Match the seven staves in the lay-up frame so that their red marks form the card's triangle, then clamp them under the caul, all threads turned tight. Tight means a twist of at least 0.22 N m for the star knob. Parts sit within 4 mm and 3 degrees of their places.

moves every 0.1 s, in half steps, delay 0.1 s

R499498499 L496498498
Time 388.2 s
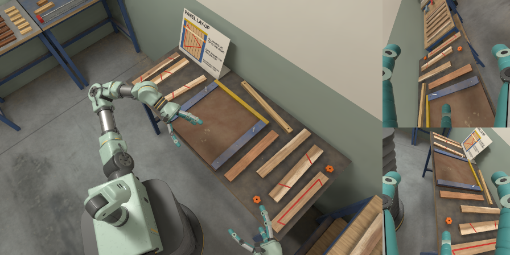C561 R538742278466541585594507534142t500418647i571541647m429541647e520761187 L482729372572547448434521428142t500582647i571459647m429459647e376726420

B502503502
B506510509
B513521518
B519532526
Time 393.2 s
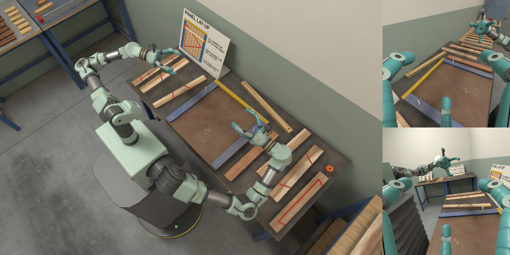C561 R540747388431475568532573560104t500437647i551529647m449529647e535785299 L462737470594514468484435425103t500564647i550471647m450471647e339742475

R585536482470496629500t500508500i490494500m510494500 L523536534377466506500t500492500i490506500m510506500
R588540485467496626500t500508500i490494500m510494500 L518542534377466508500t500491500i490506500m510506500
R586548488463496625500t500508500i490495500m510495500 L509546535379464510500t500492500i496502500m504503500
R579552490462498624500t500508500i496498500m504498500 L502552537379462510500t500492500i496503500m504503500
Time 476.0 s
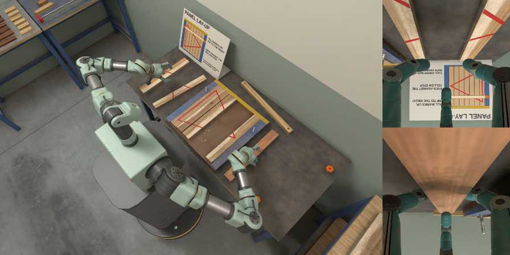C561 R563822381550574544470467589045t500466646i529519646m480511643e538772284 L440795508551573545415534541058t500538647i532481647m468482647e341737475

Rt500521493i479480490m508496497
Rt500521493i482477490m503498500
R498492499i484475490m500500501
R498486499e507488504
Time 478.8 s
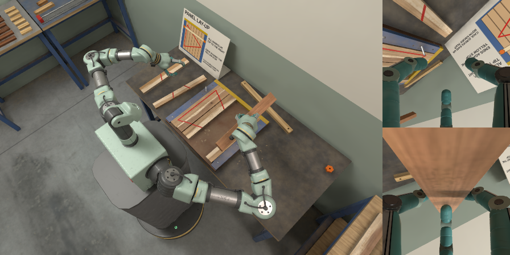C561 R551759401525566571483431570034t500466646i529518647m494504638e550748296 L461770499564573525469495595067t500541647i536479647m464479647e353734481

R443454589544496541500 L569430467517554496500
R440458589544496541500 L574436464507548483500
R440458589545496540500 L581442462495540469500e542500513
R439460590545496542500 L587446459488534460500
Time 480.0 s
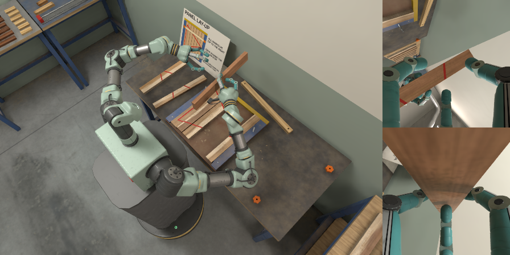C561 R523739447492507599539409510034t500466646i529518647m494504638e539778334 L501743480592528474528497596067t500541647i536479647m464479647e378742488

R489490509 L566466467485518463500
R497494497503500503500 L537478479
R498496496
R497496497502500501500
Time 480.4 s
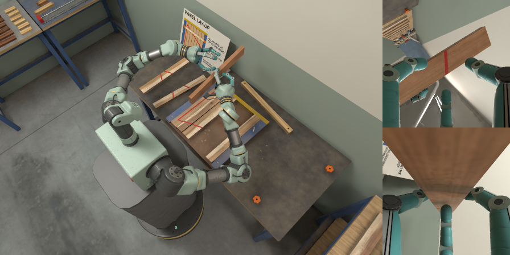C561 R520737451492499600546411503034t500466646i529518647m494504638e535783340 L514736475592504461539499592067t500541647i536479647m464479647e392755487

hold
L500498497
R500496497 L504498493
L518500476500498494500
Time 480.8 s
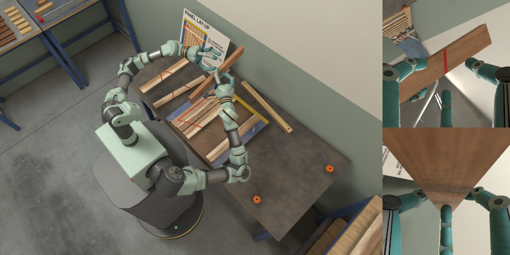C561 R519737451492498600546411502034t500466646i529518647m494504638e534783340 L513736475592503461539499592067t500541647i536479647m464479647e393755487

L531500458501496490500e525512496
L538500451502496489500
L538498454
L533496460
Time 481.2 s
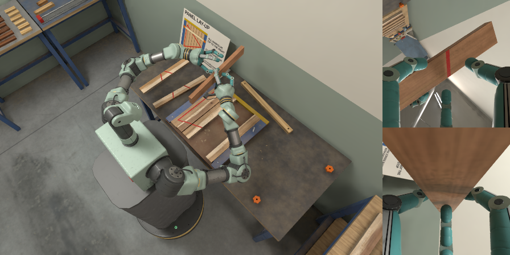C561 R520737451492498600546411502034t500466646i529518647m494504638e534783340 L518736470593499463537497593067t500541647i536479647m464479647e396757486

L529496467
L518498476
L510498485
hold
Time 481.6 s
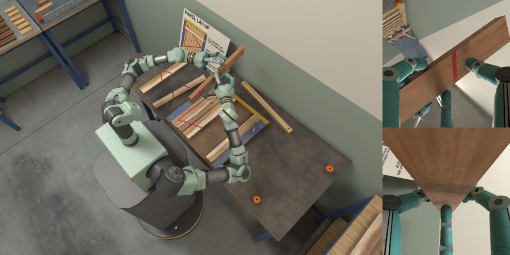C561 R520737451492498600546411502034t500466646i529518647m494504638e534783340 L522736465593498463537496593067t500541647i536479647m464479647e399756486

hold
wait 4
L500496494
hold
hold
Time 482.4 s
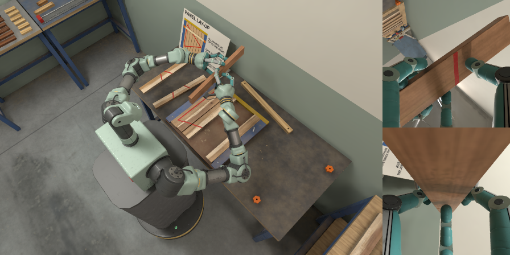C561 R520737451492498600546411502034t500466646i529518647m494504638e535783340 L523737465593498463537496593067t500541647i536479647m464479647e400756486

hold
Lt500495500i496502500m504502500
Lt500488500i489506500m511506500
Lt500488500
Lt500495500i496502500m504502500
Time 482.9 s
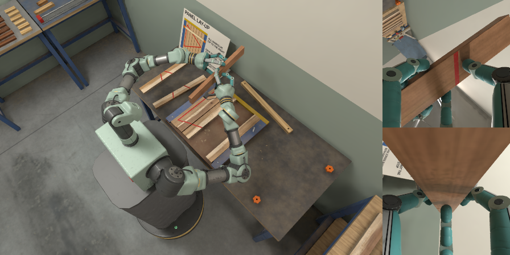C561 R520737451492498600546411502034t500466646i529518647m494504638e535783340 L523736465593498463537496593055t500534647i531482647m468482647e400756486

Lt500498498i493504497m507504497
Lt500491495i483509492m517509492
Lt500483492i474515487m526515487
Lt500486494
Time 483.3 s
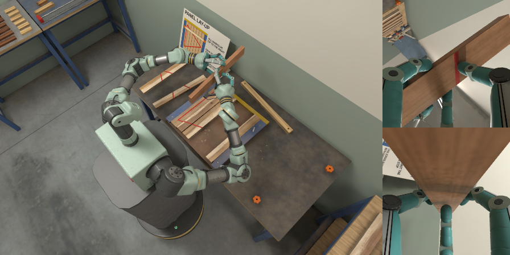C561 R520737451492498600546411502034t500466646i529518647m494504638e534783340 L523736464593498463537496593047t500526644i530485646m469485646e400756486

Lt500492497i475511490m525511490
Lt500498500
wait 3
R498496496
hold
hold
R498496496
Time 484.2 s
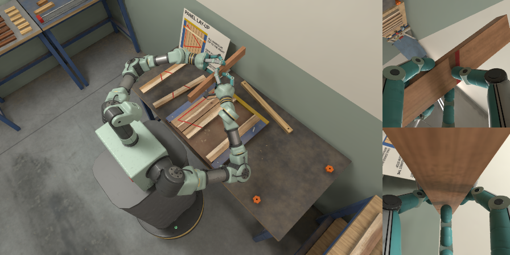C561 R520737452492498600546411502034t500466646i529518647m494504638e534783341 L523737464593498463537496593038t500518641i530489645m470489645e400756486

Rt499513496i487487494 L498494499
R498496493500498500500t500502500i498497500
Rt500499500i501500500m499501500
R498498493500496500500t500498500i502501500m498501501
Rt500497500i503501500m496502501 Lm524507490
R498498496500496500500t500495500i506502500m490506503
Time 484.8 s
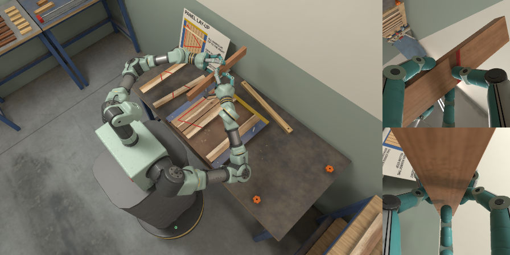C561 R520737451491498600546411503039t500462647i530519647m492504638e535783340 L523736465593498463537496593037t500518641i530492645m470491645e400756486

R500496494t500492499i507502500m479512506 Li475505490
R501496493t500492499i504501500m478513507
R508496485500498500500m482511505
R519498469t500500501m489506503
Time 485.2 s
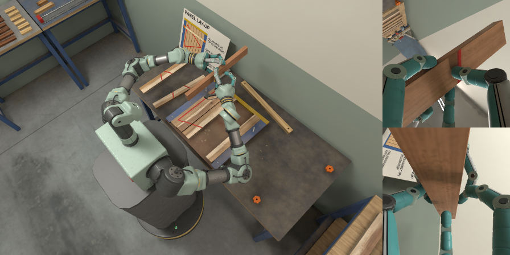C561 R520737451490498599546411503060t500455646i536521647m476514644e535782339 L523736465593498463537496593037t500517641i532494645m472491644e400756486

R530498444t500504500m494503501
R541498414t500505501m496502501
R548504391497500497500t500504500
R555514377491500489500t500502500
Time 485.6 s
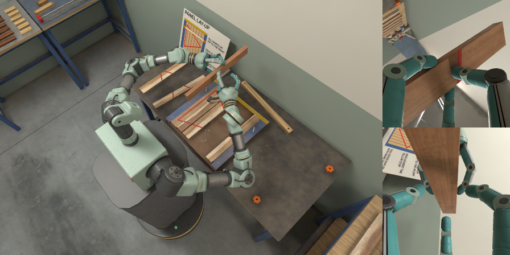C561 R524737445489498599546411504068t500456647i536521647m465520646e538781331 L523736465593498463537496593037t500517641i532494645m472490644e400756486

R558530373482502481500 L499506489506500505500
R563546374470504471500e524430345 L501530477518500519500
R564562375461504463500 L502554464532502533500
R567572378455504458500 L501572456540502543500
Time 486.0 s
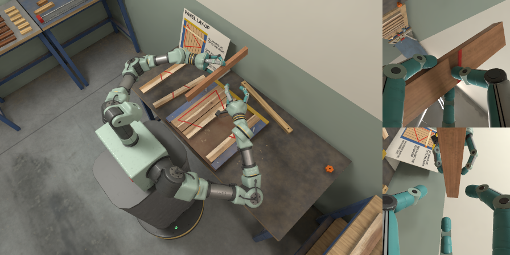C561 R534743423491510599537408512067t500458647i536521647m464521647e544771301 L523739463593504463537493593037t500517641i532494645m472490644e400751487

R567576378452504455500 L501580453544502547500
R567578378450506454500 L501582453547502549500
R566578380450506454500 L503582452547502549500e555416498
R567580381450506454500 L504584450547502549500e565422490
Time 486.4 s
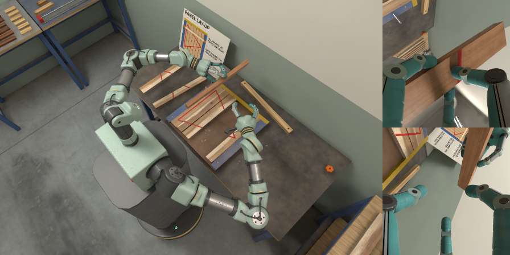C561 R545755404500536593515408535067t500458647i536521647m464521647e543758281 L524753456587535466542481589037t500517641i532494645m472490644e404738488

R567580381450506454500 L505584451547500549500
R567580381450506454500 L505586451547502549500
R567580381450506454500 L507586450548502548500
R566580382450506454500 L505586449548502548500
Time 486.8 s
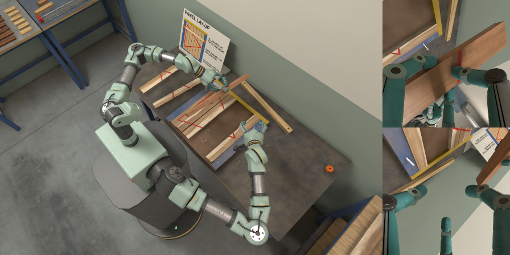C561 R555767388512555583496417556067t500458647i536521647m464521647e539752271 L525766449576561476548472583037t500517641i532494645m472490644e413729486

R566582382452506452500 L507586447548502548500
R565582381452506452500 L505588449547502549500
R565582381452506452500 L507588450546502548500
R563582383450508454500 L504588456544502544500
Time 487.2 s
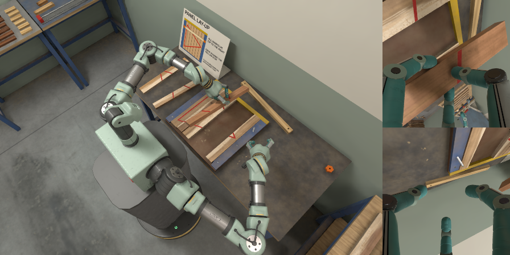C561 R567781369530569566480437575067t500458647i536521647m464521647e534745261 L526781442557582494557465574037t500517641i532494645m472490645e431722479

R557572396455506458500 L503588463539502540500
R538548430470506471500 L503586473533500532500
L500586482527500527500
R502506489494502495500 L499584489523500520500
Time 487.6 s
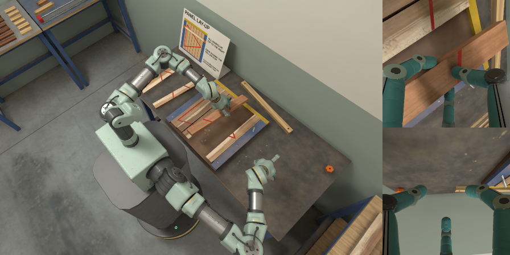C561 R578794351550573546470464588067t500458647i536521647m464521647e530742256 L527797435536592515567464565037t500517640i531493645m471490645e452721464

R497498497 L498572493518500516500
L497548495
L497522497
hold
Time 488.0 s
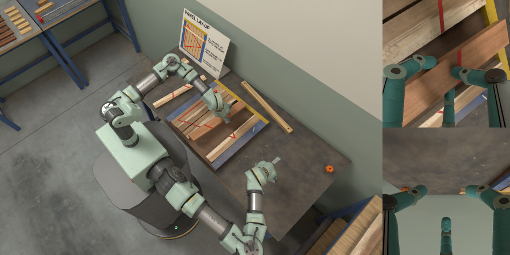C561 R578795350551574545470466589067t500458647i536521647m464521647e530742256 L527809435528593524570463562037t500517640i531493645m471490645e458725458

hold
hold
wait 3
R496496502 L495496503
hold
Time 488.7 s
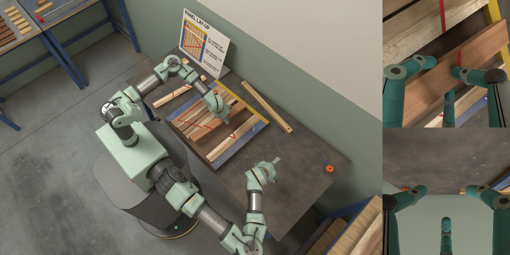C561 R578795350551574545471466589067t500458647i536521647m464521647e530742256 L527809435528593524570463561037t500517640i531493645m471490645e458725458

hold
hold
hold
L495516493499494502500
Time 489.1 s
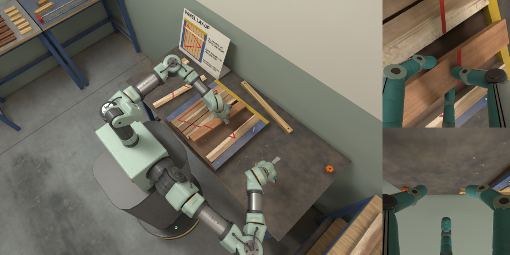C561 R578794350551574545471466589067t500458647i536521647m464521647e530742256 L526809435528593524570463561037t500517640i531493645m471490645e458725459

L495536490499490504500
L495546490
L498542496499494502500
L500532500
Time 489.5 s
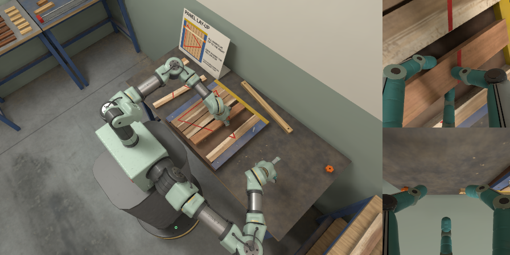C561 R578794350551574545471466589067t500458647i536521647m464521647e530742256 L526815434525593525568464565037t500517640i531493645m471491645e460730457

L502524504
L503516508
L508508509
L506500508
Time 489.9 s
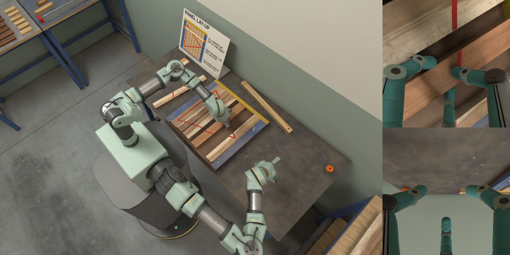C561 R578794350551574545471466589067t500458647i536521647m464521647e530742256 L527819435526593525567464565036t500516640i531493645m471490645e460732457

hold
hold
hold
L499498502502500501500i476506490m523506491
Lt500505503i482503494m517503495
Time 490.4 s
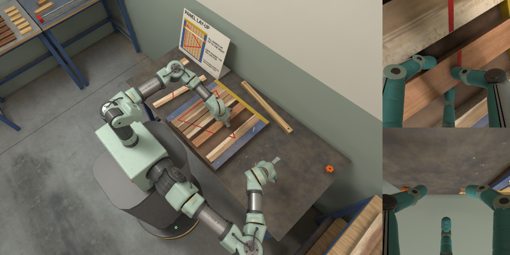C561 R578794350551574545471466589067t500458647i536521647m464521647e530742256 L528819435526593525567464565036t500516640i531493645m471490645e460733456

L499498502503500503500t500515505i494496499m505496499
L497498500502500504500t500522506i503491501m496491501
L494494495509500511500t500521505i504490501m493492501
L489490485517500517500t500511502i504489501m494492501
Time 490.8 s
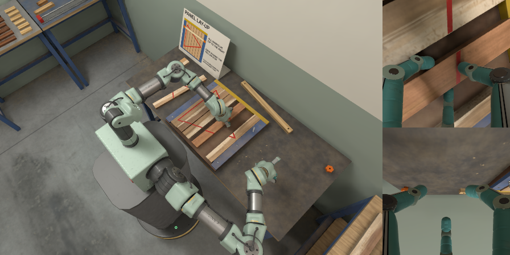C561 R578795350551574545471466589067t500458647i536521647m464521647e530742256 L528819436524593527568464564056t500536646i533486646m468484646e461733455

L486484477527500524500i502492501m496494501
L483482474532500528500i500497500m498494501
L480484483527500524500i499500500m499495501
L479488500520500517500
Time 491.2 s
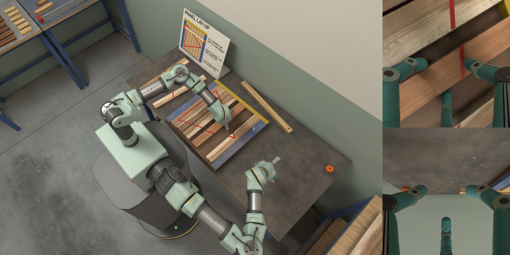C561 R578794350551573545471466589067t500458647i536521647m464521647e530742256 L526817433513591538572465560064t500540646i535479647m465480646e467730448

L475492516m499498501
L473496527m500501500
L472496532m502502500
L474498533
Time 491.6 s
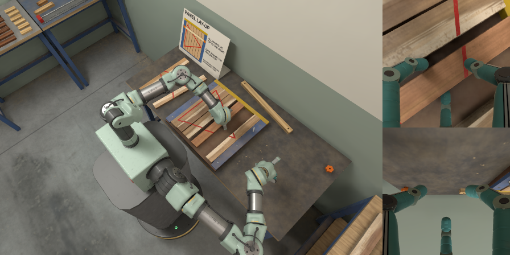C561 R578794350551574545471466589067t500458647i536521647m464521647e530742256 L522816435508589544574465558065t500540646i534480646m463478647e468727445

L482498524m503502500e491494513
L488496514
L496482502498500496500m503502499
L500468494492500491500m503502499
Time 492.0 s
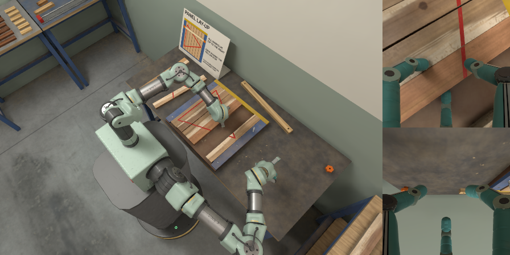C561 R578794350551574545470466589067t500458647i536521647m464521647e530742256 L520816438508589544574465558064t500540646i534480646m465480647e466726447

L500450494483500485500m503502499
L497440495476500479500
L494432498470500474500m499500500
L493434496470500474500
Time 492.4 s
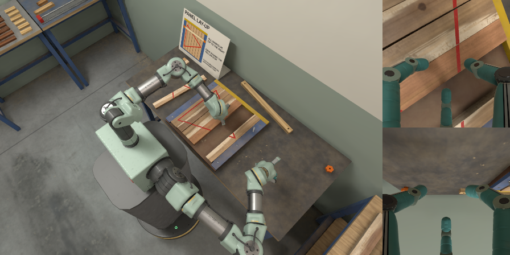C561 R578794350551574545470466589067t500458647i536521647m464521647e530742256 L521809437515592536571464561062t500540646i534480646m467481646e463722452

L494448498477500480500
L497470497486500488500
hold
hold
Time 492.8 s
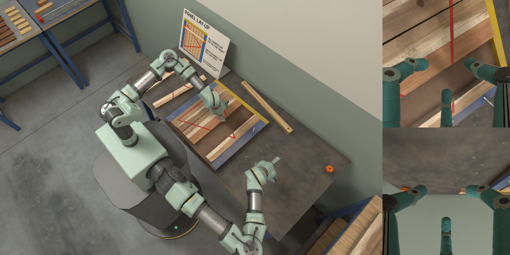C561 R578794351551573545470466589067t500458647i536521647m464521647e530742256 L521802437525593526567464565062t500540646i534480646m466481646e455718460

hold
hold
hold
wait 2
L496498502
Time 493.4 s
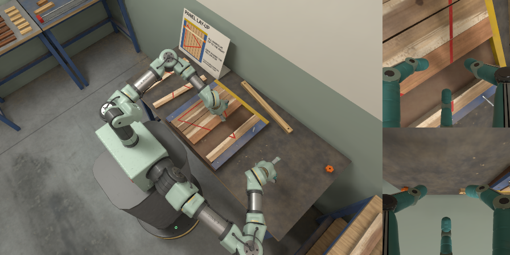C561 R578794350551574545470466589067t500458647i536521647m464521647e530742256 L521802437525593525567464565062t500540646i534480646m466481646e454718461

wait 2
L471502533492474491500
L446508564483446483500t500496499i495503499m505502499
L422510594476422476500t500498500i499501500m501500500
L414512603473412473500t500495499i494504499m506503499
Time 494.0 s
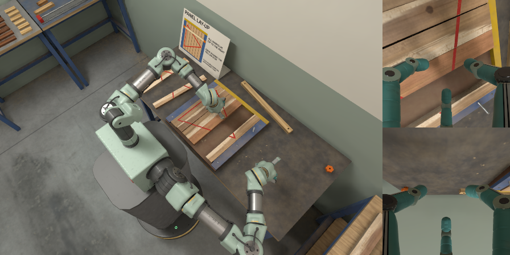C561 R578795350551574545471466589067t500458647i536521647m464521647e530742256 L517803442526593525554464576059t500538646i532481646m468482646e451718464

L413510608471410472500t500501501i501499501m499499501
L415510606471410472500
L415506606471410472500
L413506605471410472500i502499500
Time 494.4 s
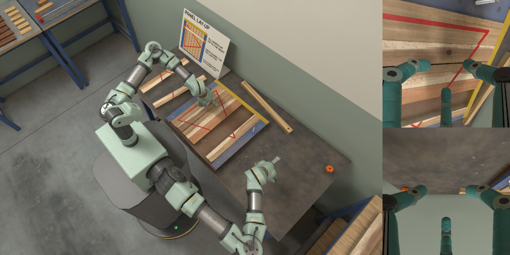C561 R578794351551573545470466589067t500458647i536521647m464521647e530742256 L502805461529593524501475597059t500538647i532481647m468481647e430720479

L413504605471410472500
L412502606470412474500
L413502605470414474500
L415506606471418475500
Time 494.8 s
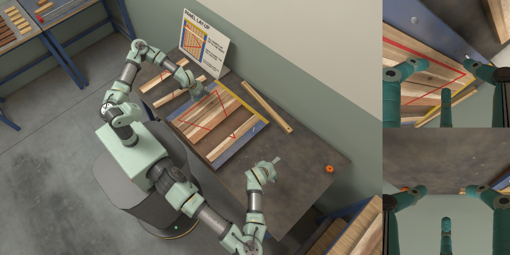C561 R578794350551574545470466589067t500458647i536521647m464521647e530742256 L491806475531592523458491590060t500538647i533481647m468481647e415723485

L416514605473424476500
L416520605476432479500
L417528603476438482500
L420530597479446484500
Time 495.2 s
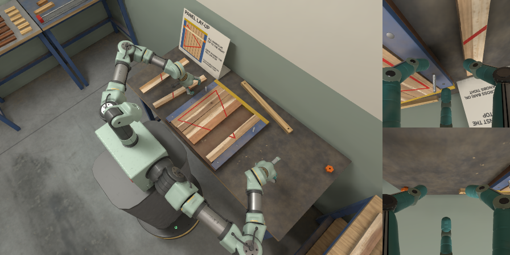C561 R578794350551574545470466589067t500458647i536521647m464521647e530742256 L478808492533592523425511566060t500538647i533481647m468481647e396728489

L441524570486460488500
hold
L487502515
hold
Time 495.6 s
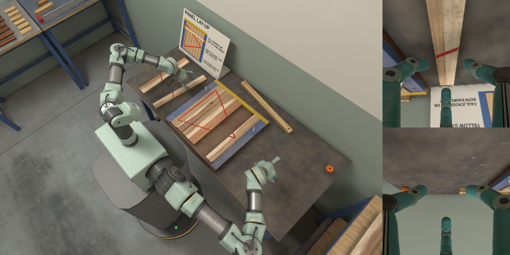C561 R577794351551574545470466589067t500458647i536521647m464521647e530742256 L469812502534591523414520548060t500538647i533481647m468481647e384732489

L497498500500500500500
L498498499
hold
L498500499
L498518499
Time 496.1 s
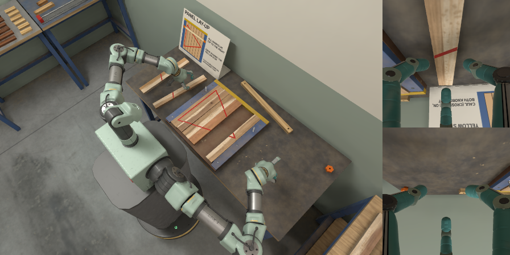C561 R578794351551574545471466589067t500458647i536521647m464521647e530742256 L469812503534591523414520547060t500538647i533481647m468481647e384732489

L500538497498500499500e514516502
L500548497
L498546499
L498540499
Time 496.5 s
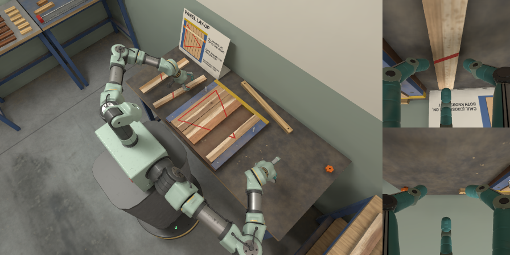C561 R578794351551574545471466589067t500458647i536521647m464521647e530742256 L470816503534591522414520547060t500538647i533481647m468481647e385734489

L496534499
L497522497
hold
L498502499
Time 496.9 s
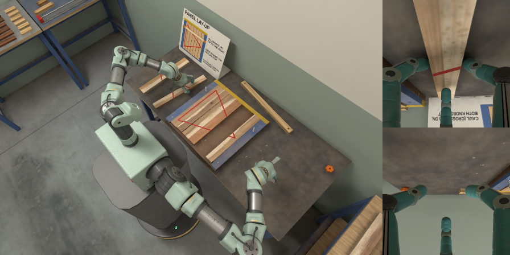C561 R578794351551574545470466589067t500458647i536521647m464521647e530742256 L469823503534591522414521547060t500538647i533481647m468481647e386737489

hold
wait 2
Lt500495500i496502500m504502500
Lt500487500i490506500m510506500
Li490506500m510506500
